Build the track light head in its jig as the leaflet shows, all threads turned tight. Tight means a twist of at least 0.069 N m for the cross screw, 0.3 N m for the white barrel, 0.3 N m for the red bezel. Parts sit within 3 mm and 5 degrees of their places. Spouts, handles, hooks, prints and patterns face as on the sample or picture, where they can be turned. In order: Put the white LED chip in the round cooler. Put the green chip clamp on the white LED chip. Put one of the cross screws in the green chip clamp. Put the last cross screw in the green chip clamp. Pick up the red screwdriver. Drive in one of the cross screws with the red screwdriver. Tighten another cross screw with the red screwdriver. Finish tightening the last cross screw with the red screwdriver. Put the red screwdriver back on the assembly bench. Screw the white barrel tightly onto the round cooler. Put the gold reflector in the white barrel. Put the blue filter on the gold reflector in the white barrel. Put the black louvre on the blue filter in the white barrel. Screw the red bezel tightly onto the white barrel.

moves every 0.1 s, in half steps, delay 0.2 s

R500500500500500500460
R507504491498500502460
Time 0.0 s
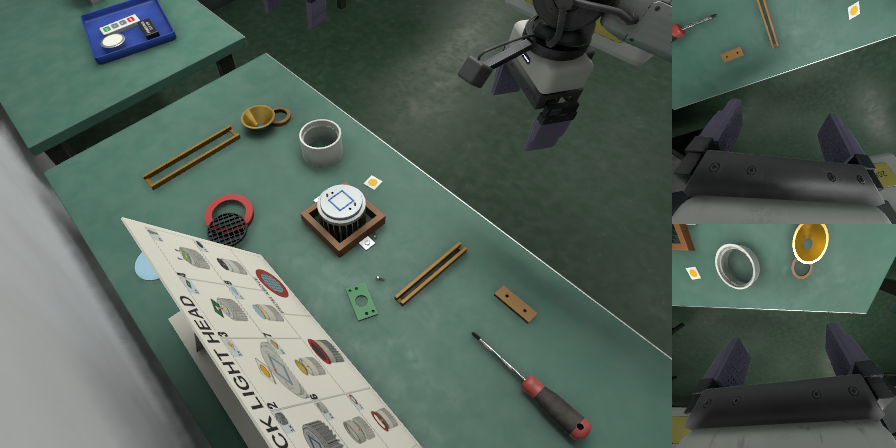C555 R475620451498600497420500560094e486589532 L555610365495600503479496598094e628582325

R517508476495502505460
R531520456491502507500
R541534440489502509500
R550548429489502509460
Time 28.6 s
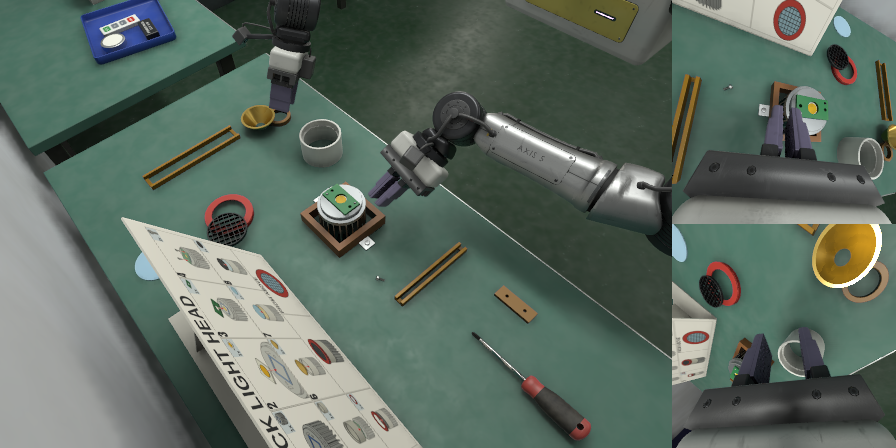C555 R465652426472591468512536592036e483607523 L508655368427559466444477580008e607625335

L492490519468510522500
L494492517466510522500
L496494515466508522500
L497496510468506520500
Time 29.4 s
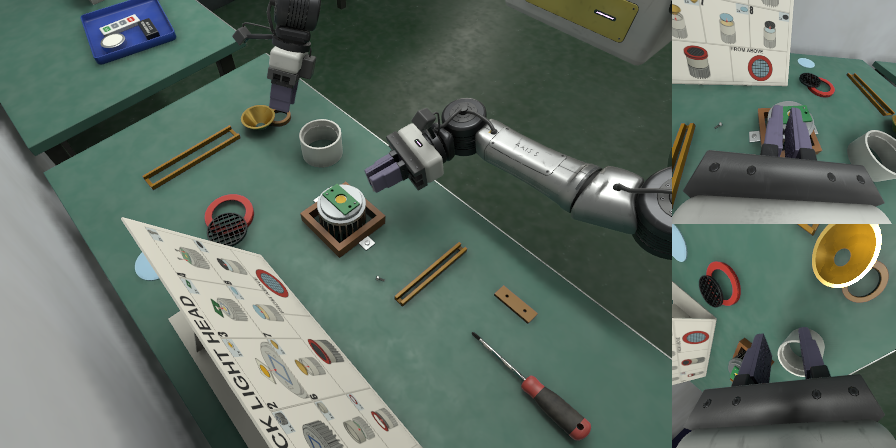C555 R465652426472591468512536592036e483607523 L506651375411521459458500591008e605630337

hold
L485504492
L468508486
L455510479
L453512480
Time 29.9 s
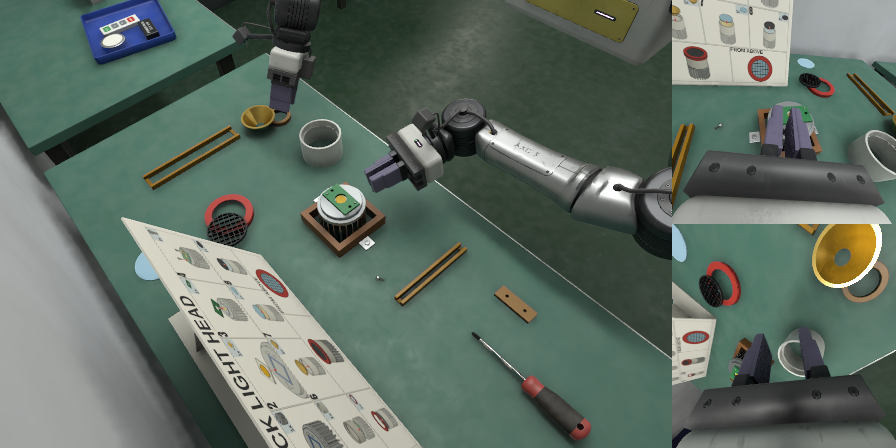C555 R465652426472591468512537592036e483607523 L505652374411521459458500591008e605630338

L464514484
L479518491
L491520495
L498520498
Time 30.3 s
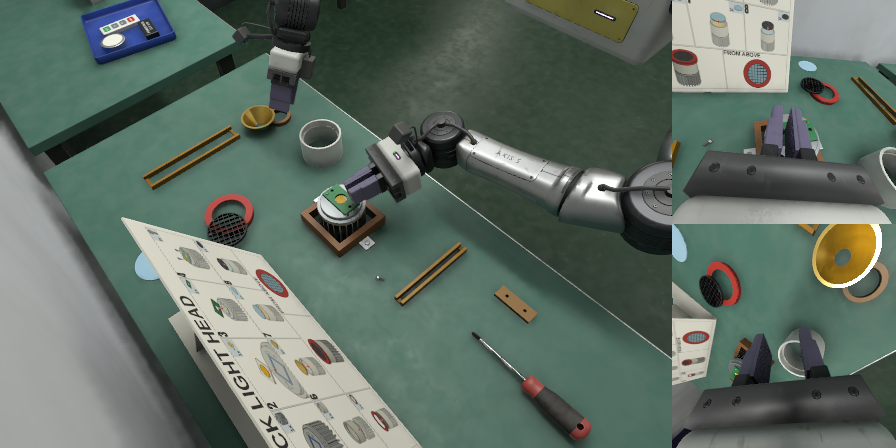C555 R465652426472590468512537592036e483607523 L496654370411521459458500591008e601630340

hold
hold
hold
L500502500500500500509
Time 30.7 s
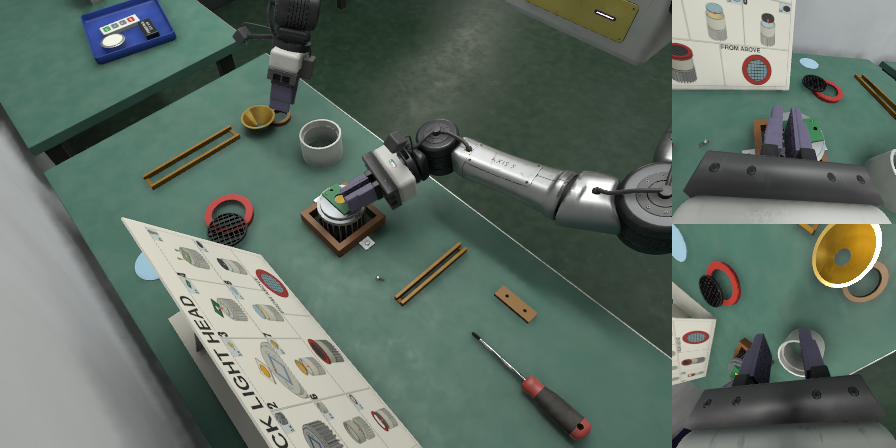C555 R465652426472591468512537592036e483607523 L495657370411521459458500591008e601632341

hold
hold
hold
hold
hold
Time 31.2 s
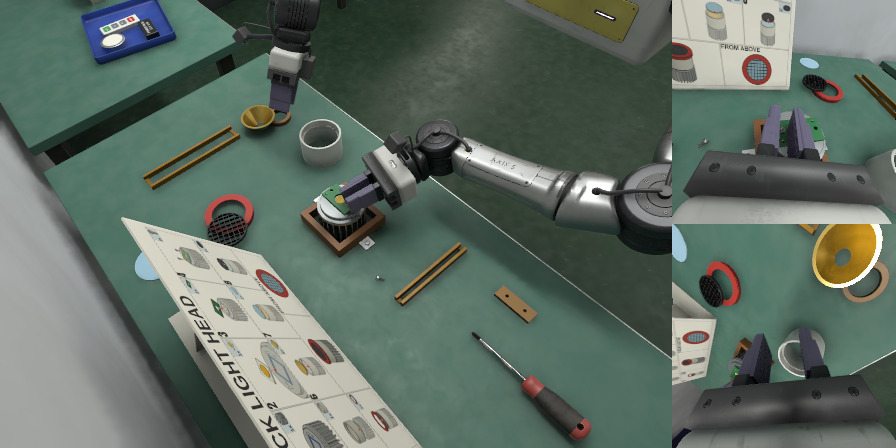C555 R465652426472591468512537592036e483607523 L495658370411521459458500591017e601632341

L502492502
L511480505
L511464505e499474490
L504452501
L494448497
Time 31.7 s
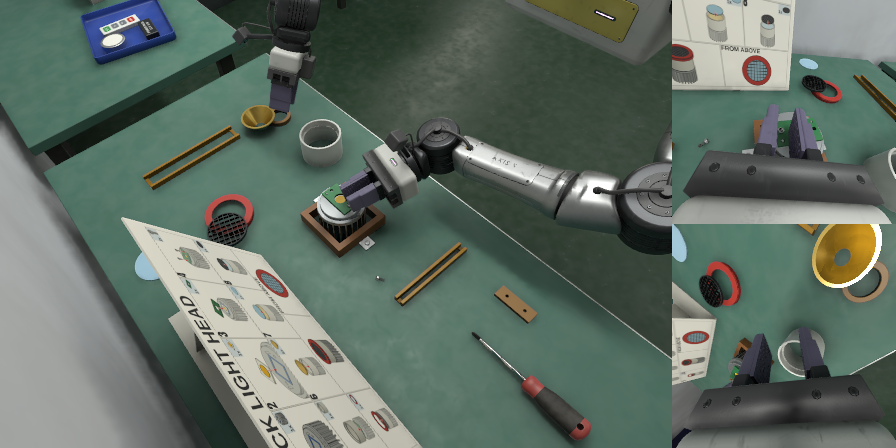C555 R465652426472591468512537592036e483607523 L496656370411521459458500591017e601631340

L489456493
L491472495
L496488499
hold
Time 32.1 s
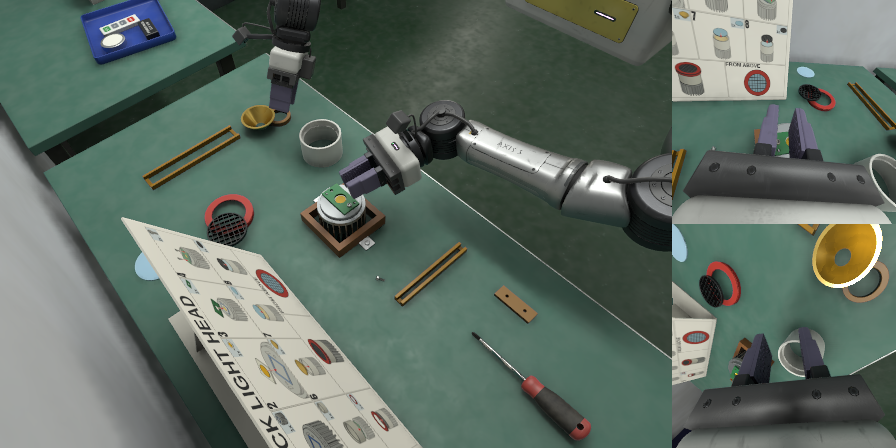C555 R465652426472590468512537592036e483607523 L496647370411521459458500591017e600625339

hold
B500500501
B503500510
B507500527
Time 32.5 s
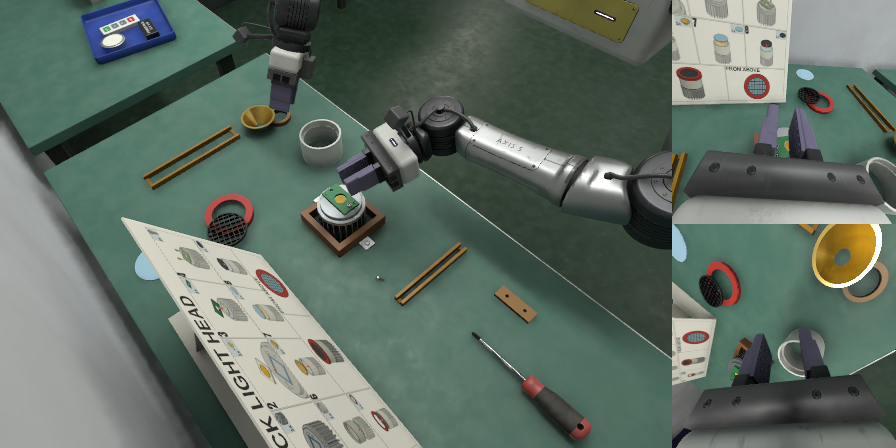C555 R465652426472591468512537592036e483607523 L495645370411521459458500591017e600624339

B512500545
B516499558
B518499563
B517498561
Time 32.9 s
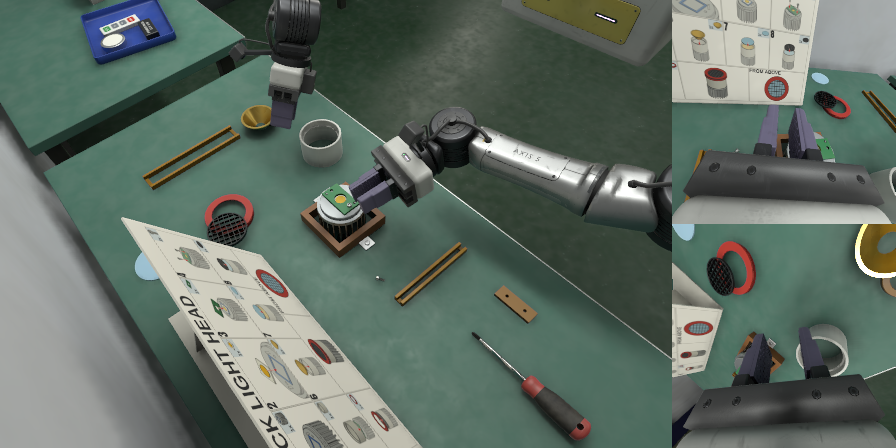C555 R466652411475591465503537593036e477607512 L502645357415521451450500587017e606624336

B513498550
B507499533
hold
hold
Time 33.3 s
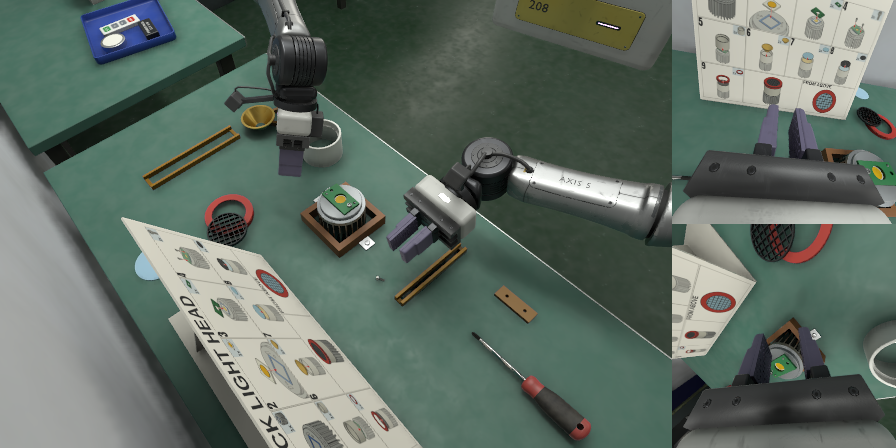C555 R472652382481591462488537592036e466607483 L515645335424521438437500578017e623624331

hold
hold
hold
hold
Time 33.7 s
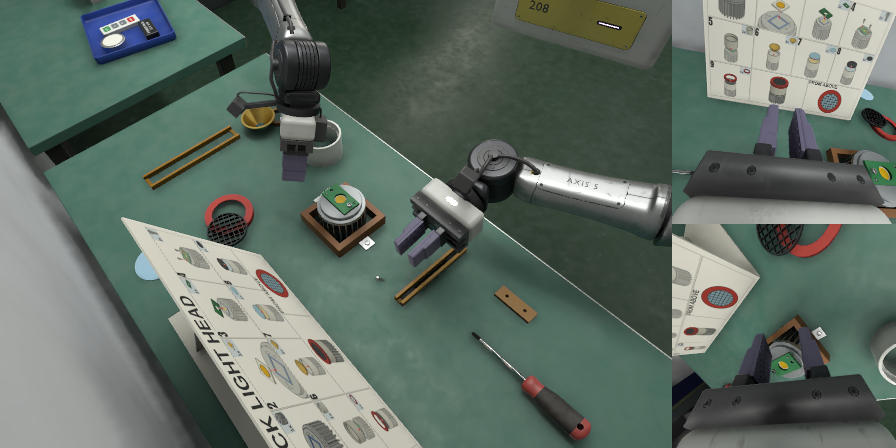C555 R473652382482591462487536592036e465607479 L516645335425521438436500577017e626624331

hold
hold
hold
R502500498500500500481 L502500498502500498500
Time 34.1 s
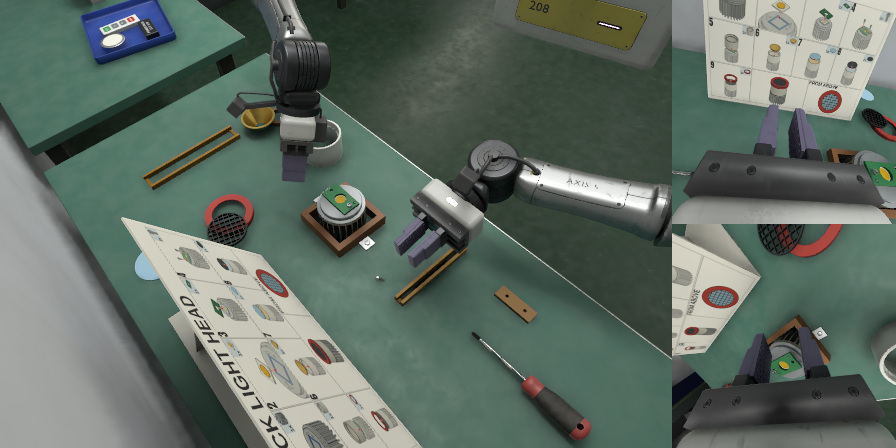C555 R473652381482591462487537592036e465607479 L517645334425521438436500577017e626624331

R511496491505506495500 L512500497508502487500
R521492477511512489500 L523500493515504476500
R539494457512514486500 L541496487519504471500
R553504441512514486500 L552492481520506469500
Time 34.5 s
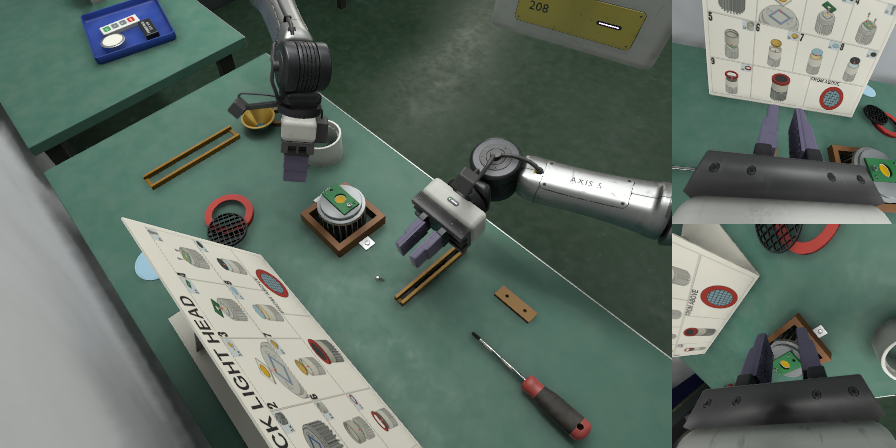C555 R474651380483592464491534593028e466607478 L518645334426528439437501577017e626623331

R562516434513516488500 L564486480520506469500
R566524429515516488500 L572482479520506469500
R566532429515514488500 L578482478520506469500
R566534429515514490500e540512400 L580482476522506469500
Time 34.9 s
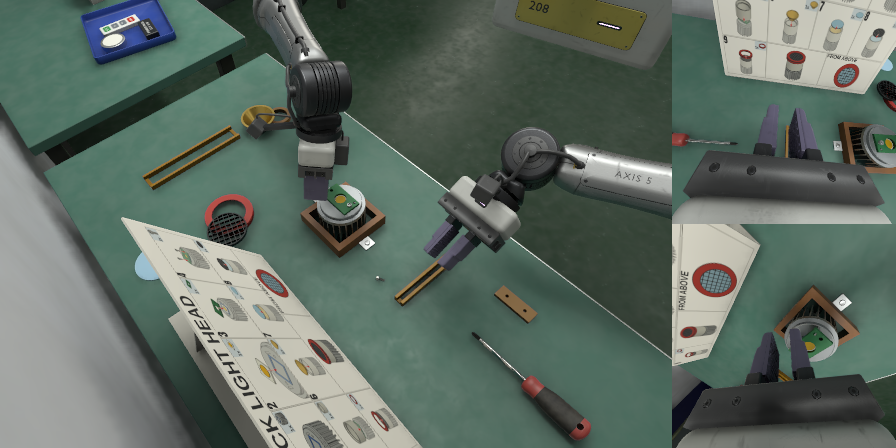C555 R485653368488596475504526596017e468607462 L529643331432551447440503580017e635613327

R564538432515516490500e546512402 L580482476522506469500
R562540432513516490500e551516407 L578484476520506469500
R559544438513516490500 L572490479520506469500
R552542445515516492500 L563496484522506469500
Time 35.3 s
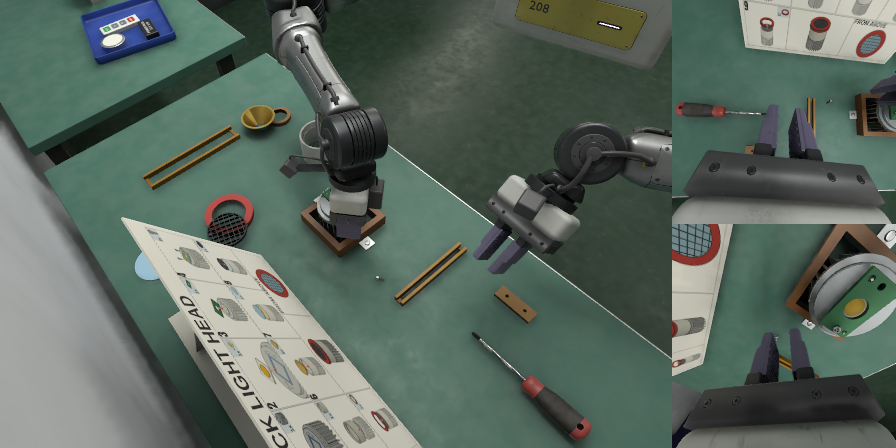C555 R498660354493599486516514598017e477610441 L546639326443572460444503583017e649601324

R539536461515516492500 L549502490522508469500
R527528472513514492500 L535504494521508471500
R511516489507510495500 L518504498514504482500
hold
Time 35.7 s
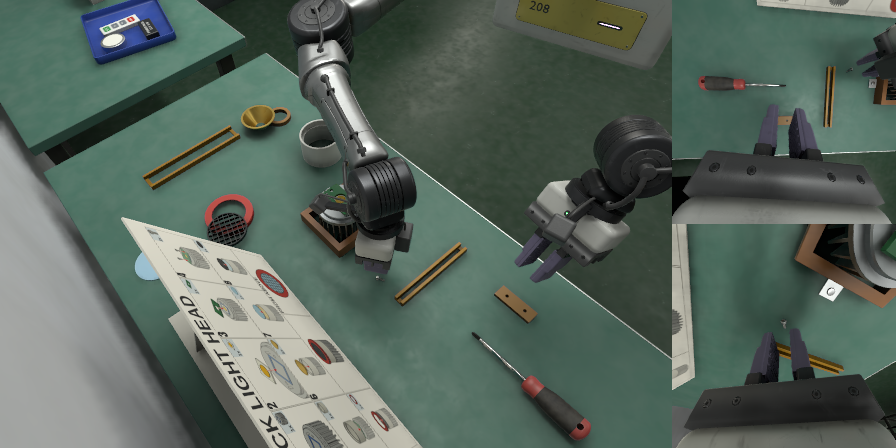C555 R508668344498600498528503596017e488615425 L558639323459588474449501586017e657595324

R498500502500500500500
hold
hold
R492510501
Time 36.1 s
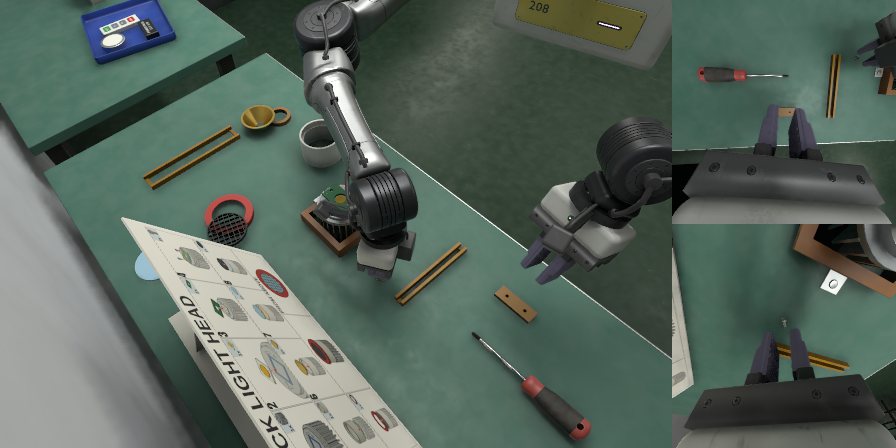C555 R509670343500600500530500595017e491616422 L559639323463591479450500587017e657594324

R485522506500502500500
R477534511500504500500 L500500500
R475538511500504500500
R481534508500504500500
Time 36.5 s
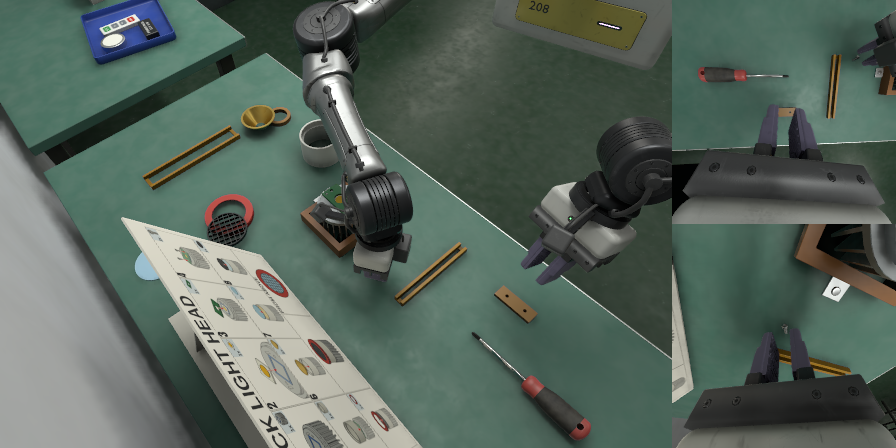C555 R508672344500600500531500595017e490617423 L559639323463591479450500587017e657594324

R489526505
R494520503
R496516500
R500510500
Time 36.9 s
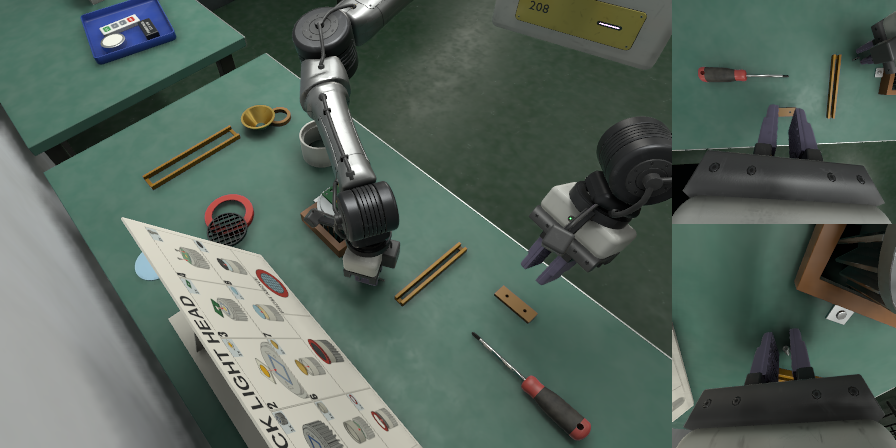C555 R504679345500600500533500594017e489621425 L559639323463591479450500587017e657594324

hold
hold
hold
R500498500500500500496
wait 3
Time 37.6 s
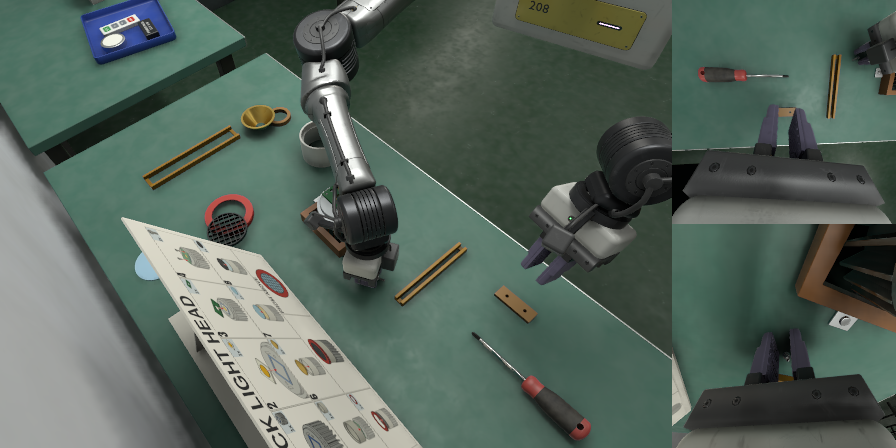C555 R504681346500600500533500594017e490622425 L559639323463591479450500587017e657594324

R498500500500500500496
hold
R500500500500500500497
hold
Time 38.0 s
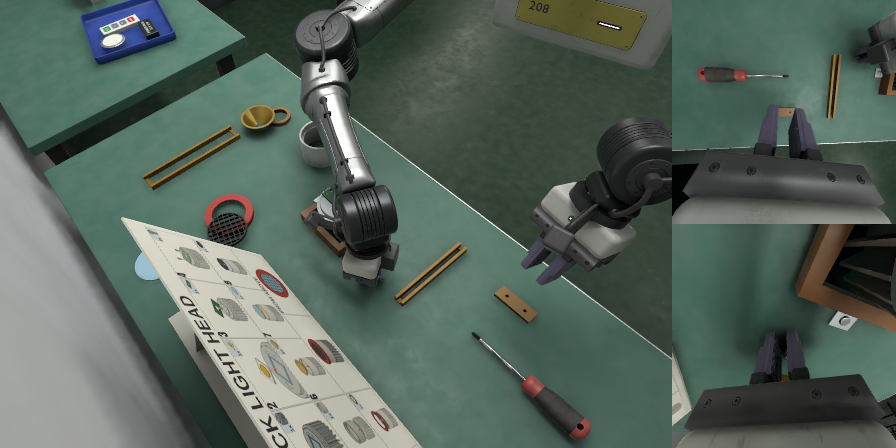C555 R503680346500600500533500594011e490622425 L559639323463591479450500587017e657594324

hold
hold
R500494500498498500497
R500482500496494502500
R498472500491486505500
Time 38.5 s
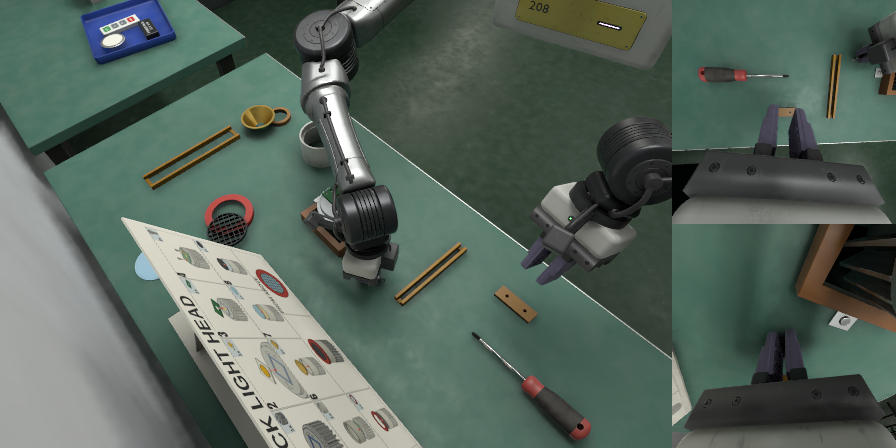C555 R504680346500600500533500594008e490622425 L559639323463591479450500587017e657594324

R496472500483478508500e475476525
R495472505477472511500e468478536
R495468509477470513500
R496464513477470513500
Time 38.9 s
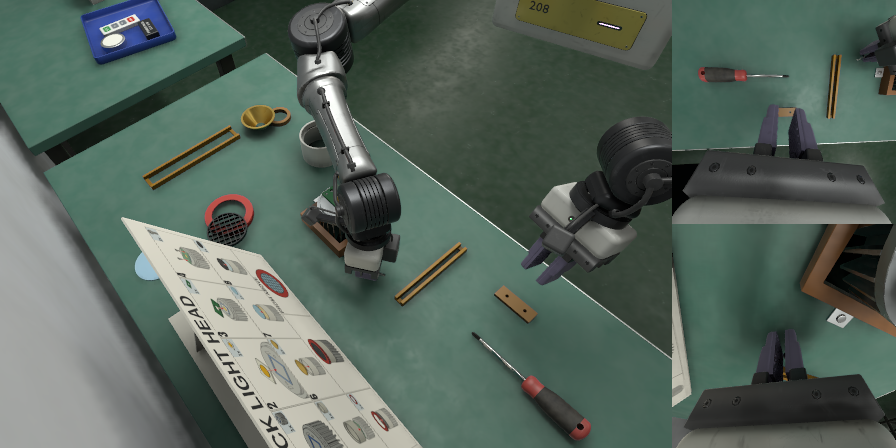C555 R503676345497600493524508597008e487619428 L559639323463591479450500587017e657594324

R494462515478470515500
R493460521478470517500
R493462525478472519500
R492464529480472519500
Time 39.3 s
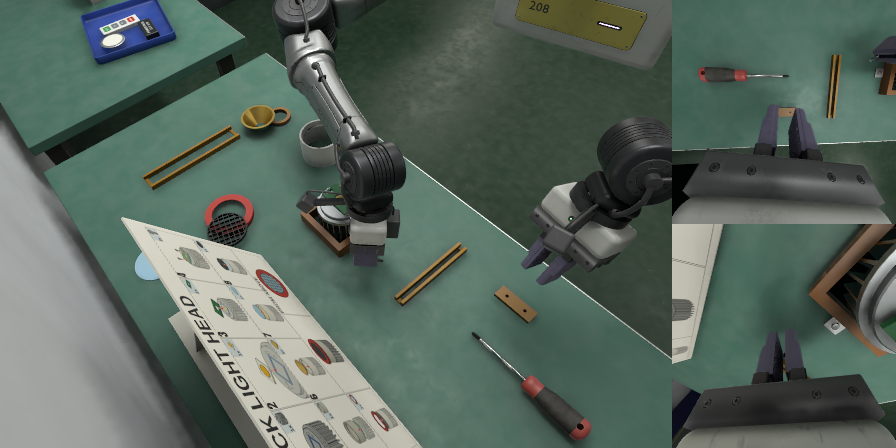C555 R502669348491596475502525597008e480615436 L559639323463591479450500587017e657594324

R490466531480472521500
R490468533481472523500
R491472537481474523500
R491476537481476523500
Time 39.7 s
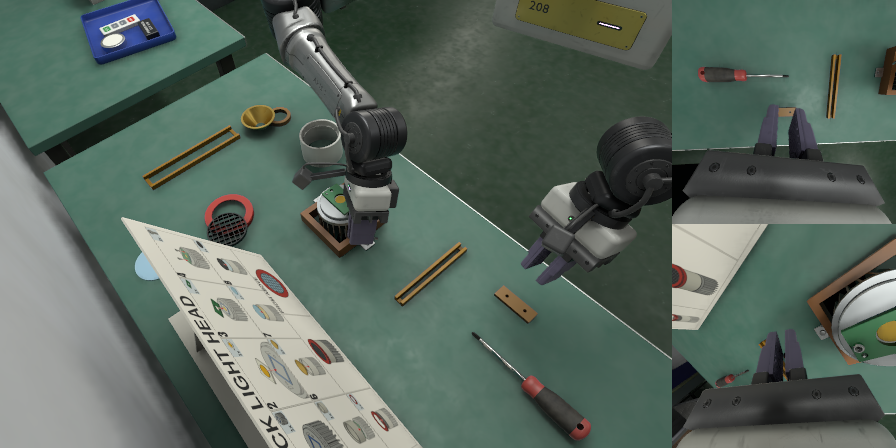C555 R500661354485590459478538590008e474612447 L559639323463591479450500587017e657594324

R489478540481476525500
R489480540483476526500
R489482542483476528500
R489484542483478528500
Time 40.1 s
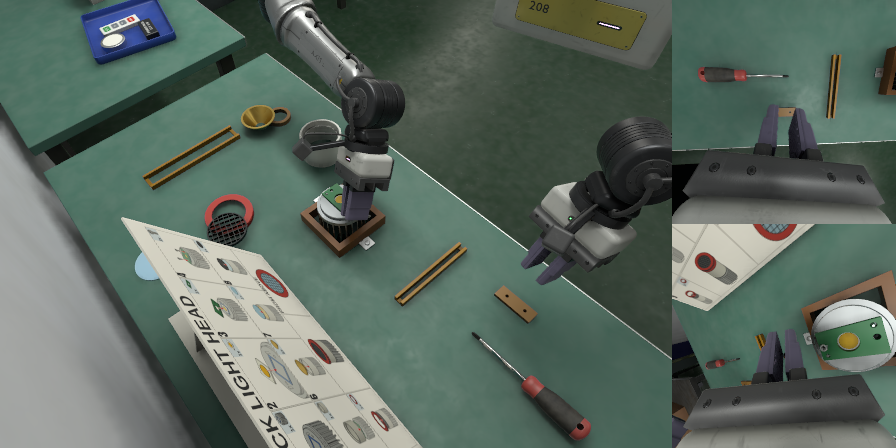C555 R498656361479580443456544578008e469610459 L559639323463591479450500587017e657594324

R489488544483480528500
R489490544484480530500
R490492546484480530500
R489492544484482532500
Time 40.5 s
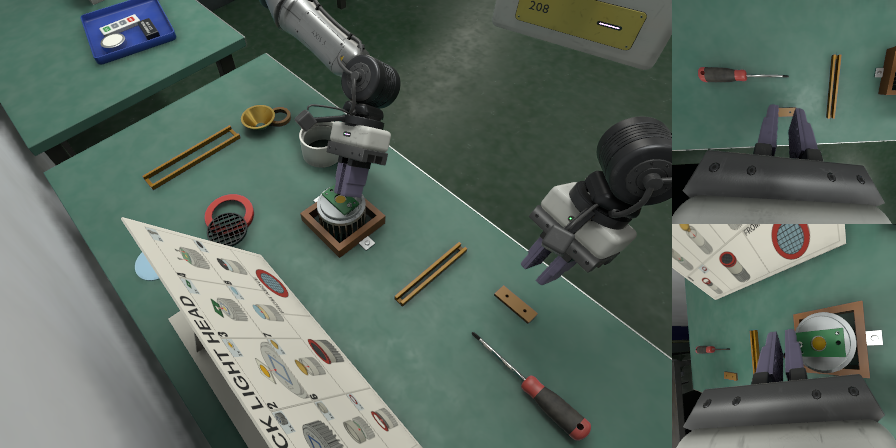C555 R496652370475567430435542564008e466610472 L559639323463591479450500587017e657594324

R489496544484484532500
R491498539484486534500
R490502535486486534500
R494502529486486534500
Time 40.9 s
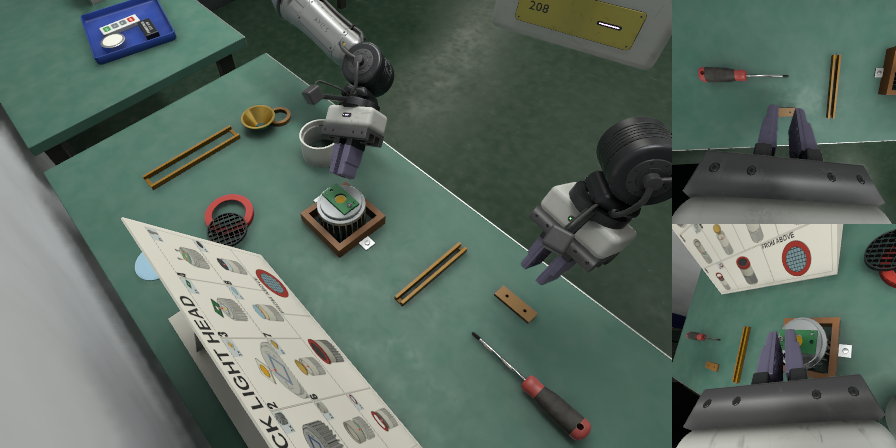C555 R494651379471552420419532550008e466612485 L559639323463591479450500587017e657594324

R493504525484488536500
R496502519484490536500
R496502513484492536500e504514518
R497502506489494528500e503508508
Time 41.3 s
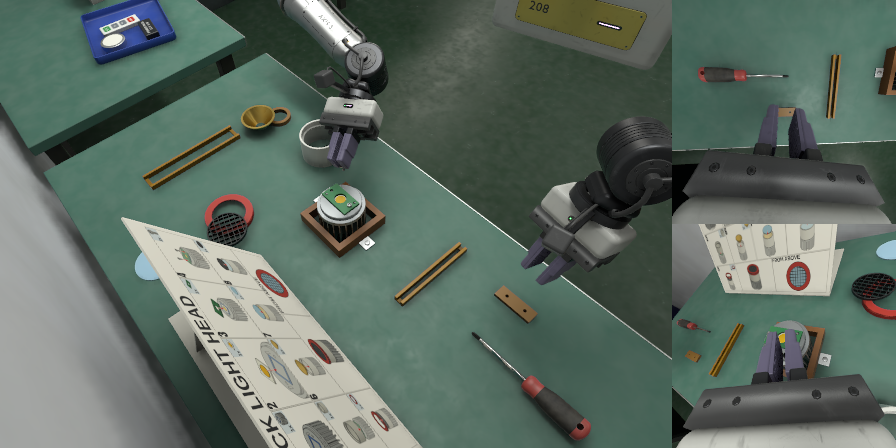C555 R492651386468535412409515539008e467615495 L559639323463591479450500587017e657594324

R499502504494496515500
hold
hold
hold
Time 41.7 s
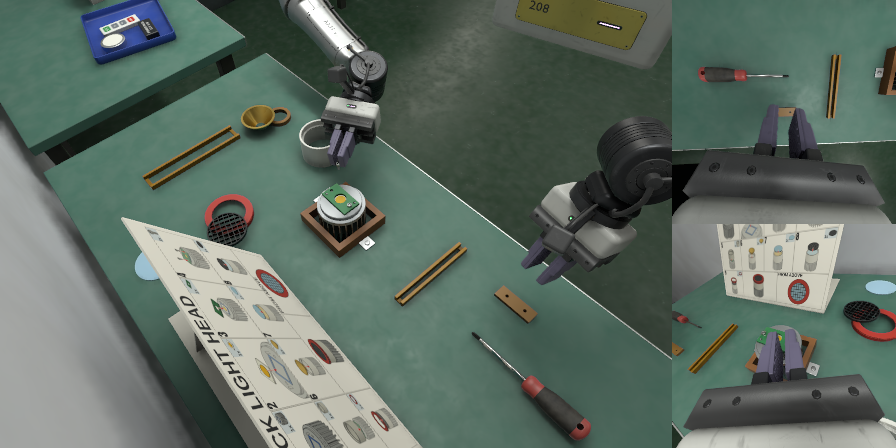C555 R492651388467522408406500534008e467617497 L559639323463591479450500587017e657594324

R494504485
R488508469
R485510458
R484512456
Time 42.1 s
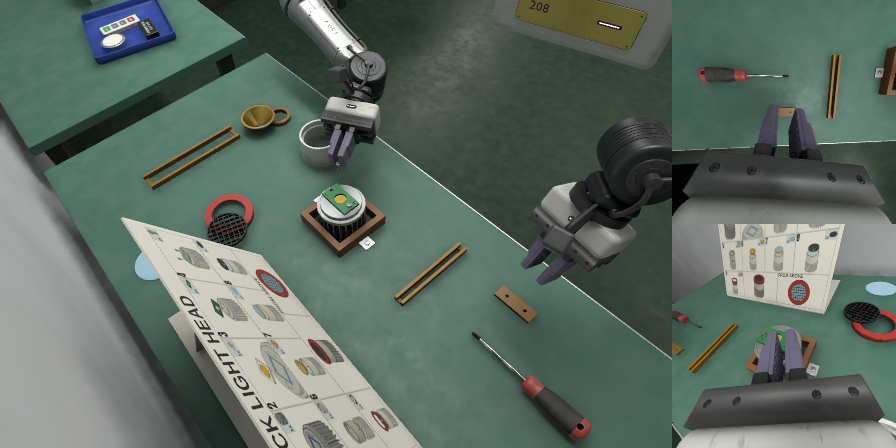C555 R491652387467521408406500534008e467617497 L559639323463591479450500587017e657594324

R488514467
R494518483
R497518494
R500518500
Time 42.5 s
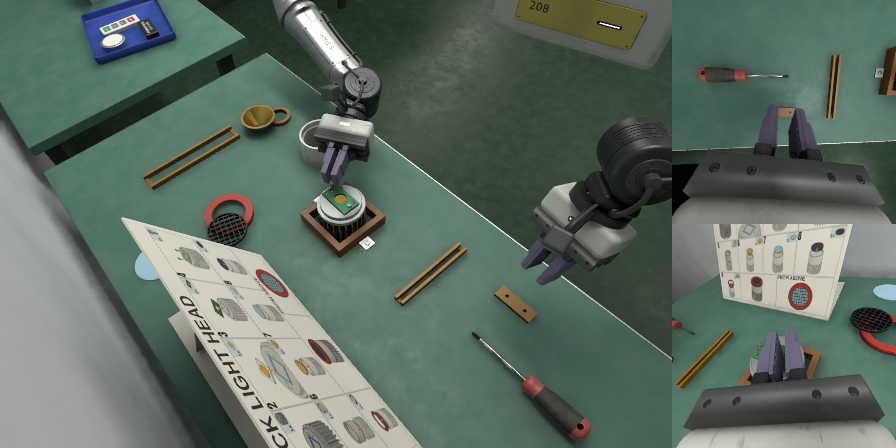C555 R488654379467521408406500534008e467619490 L559639323463591479450500587017e657594324

R500510500
hold
hold
R500504500
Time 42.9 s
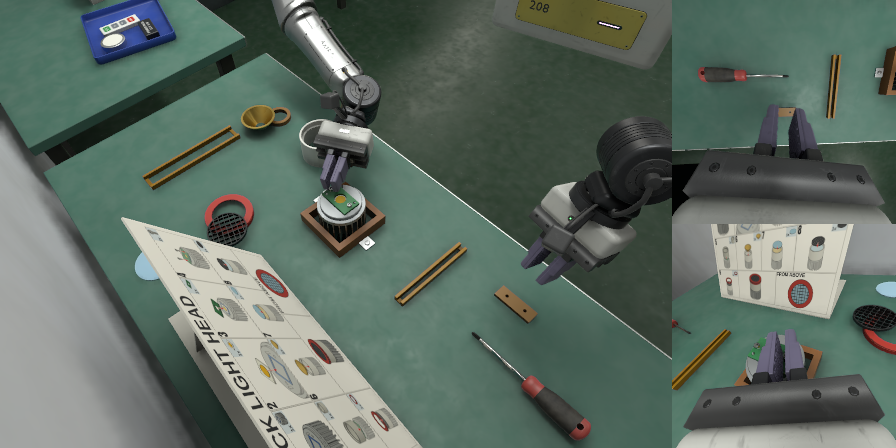C555 R488657378467521408406500534008e467621489 L559639323463591479450500587017e657594324

R500502502
hold
R502502502
R502504502
R502506502
hold
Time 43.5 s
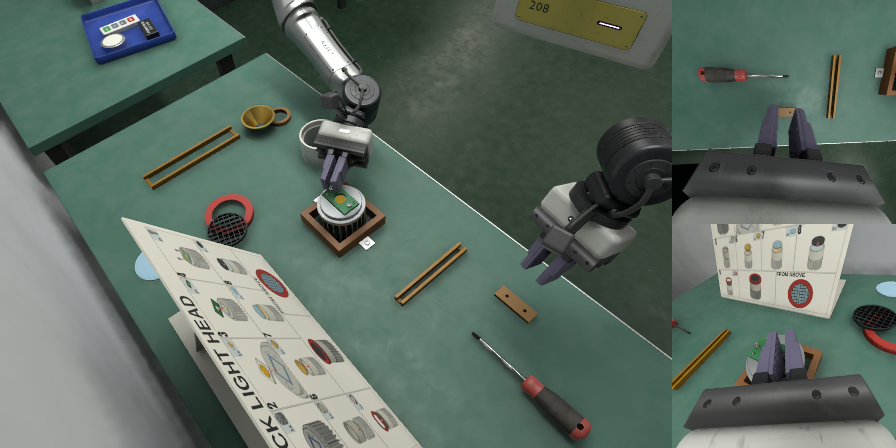C555 R488657378467521408406500534008e467621489 L559639323463591479450500587017e657594324

R500502500
hold
hold
R500502500500502500509
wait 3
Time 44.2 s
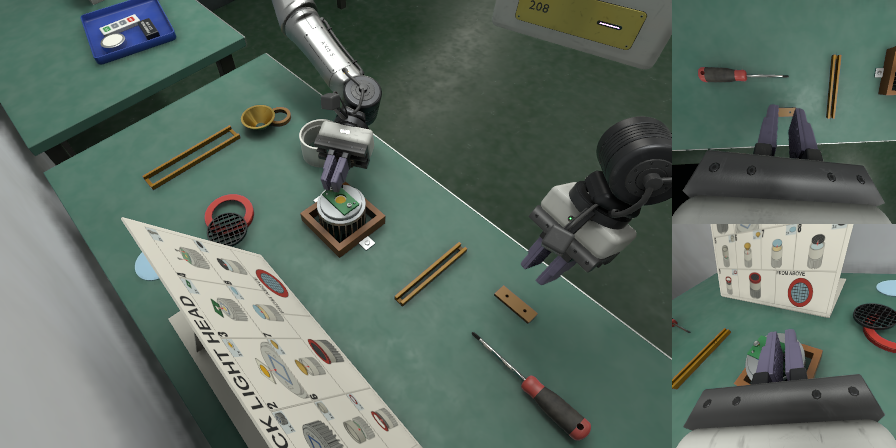C555 R488657378467521408406500534008e467621489 L559639323463591479450500587017e657594324

hold
hold
R500494504502500500500 L500502496504494498521
R504482514504500500500 L501508488509480493500
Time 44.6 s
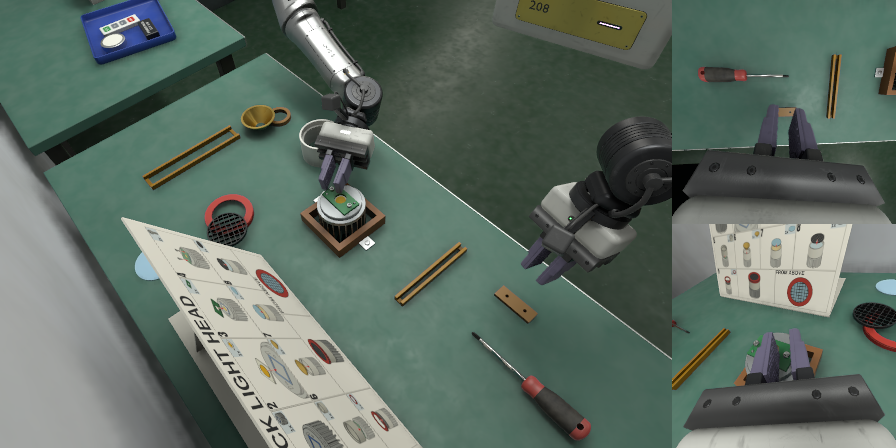C555 R488658378466521408406500534017e467621489 L559639323463591479450500587017e657594324

R504476518510500497500 L501516478511468489500
R500480514521500491500 L500524470512464486500
R498486512531502486500 L498532464510464487500
R494484517533504486500e492446503 L499540456508464487500
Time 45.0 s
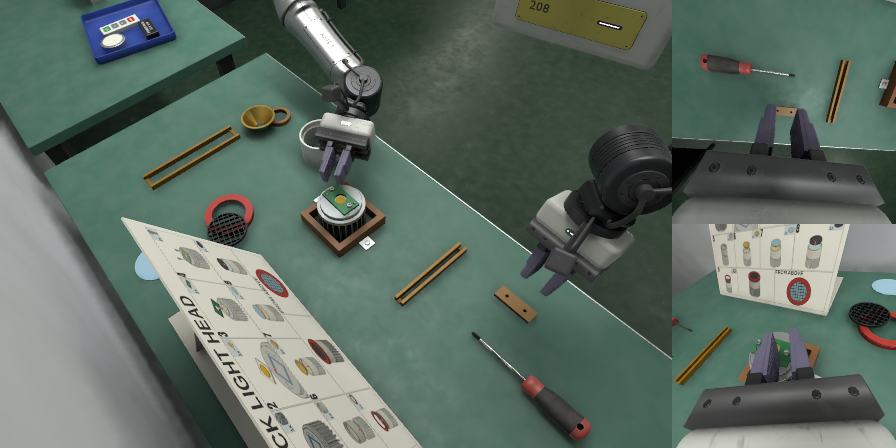C555 R489654381467527410406500535017e467619491 L559641320472594479437498578026e655594324

R495486523533502486500 L498548454508464487500
R493488527534502486500 L498552452508464487500
R494490531534504484500 L498554454506464487500
R492494531534504486500 L499554456504464485500
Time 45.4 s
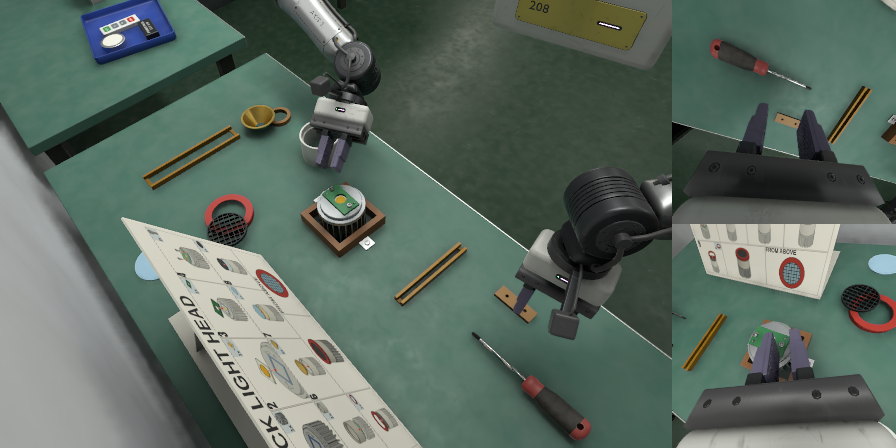C555 R488651384469550419407501536017e466609492 L559650311486597481419500559038e648597324

R494498529533504486500 L499552462502462486500e454512506
R496500529533504486500 L498544470500462486500
R495502527534504486500 L501534476500464486500
R497502523534502486500 L504528483500464486500
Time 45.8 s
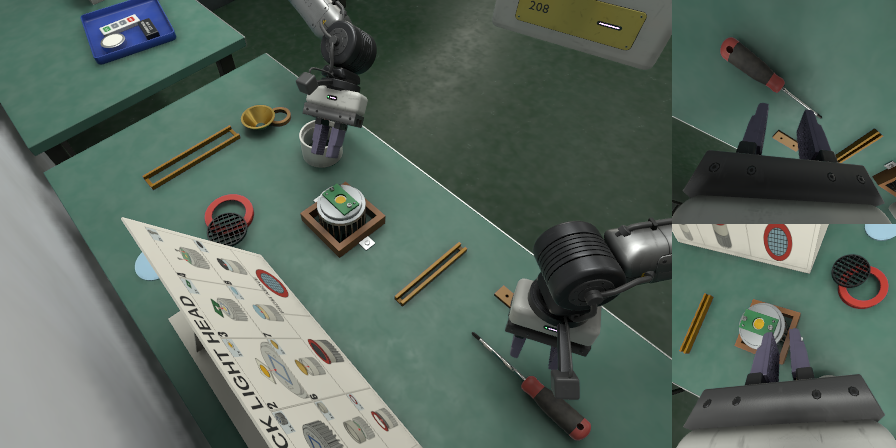C555 R486650391473570434408501539017e465601494 L559661302501598482407507536038e639601325

R496504519534504486500 L503518492497446494500
R498506516533504486500 L500508496491418507500
R499506512527504489500e499478478 L500502500486394516500
L500500500484386518500
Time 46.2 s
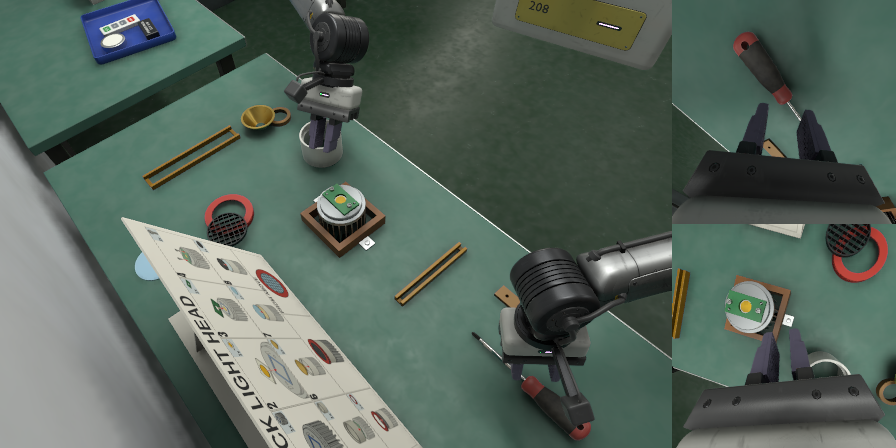C555 R485651395479586454409500542017e465596492 L559666299513598484401513502038e631604327

L500500500488410514500
L500500500495454507500
L500500502498486502500
L500500500
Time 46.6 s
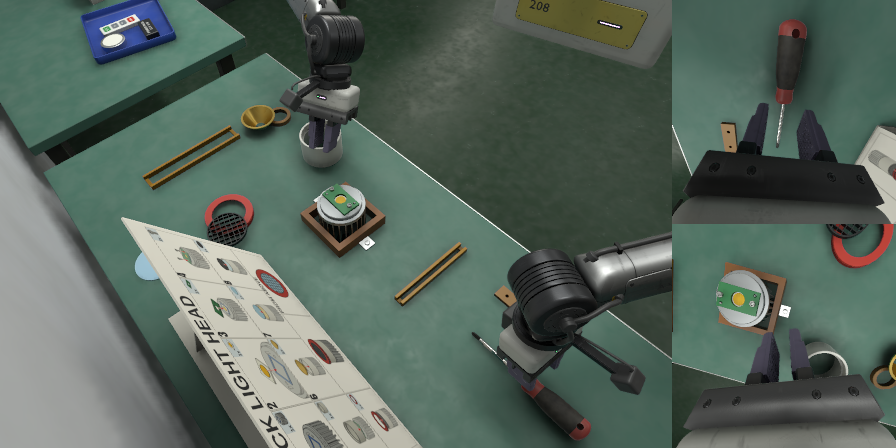C555 R485651396482591462409500542017e465594489 L559666299513598484421501438038e631606327

hold
L503506496
L509518491
L514530484e508510499
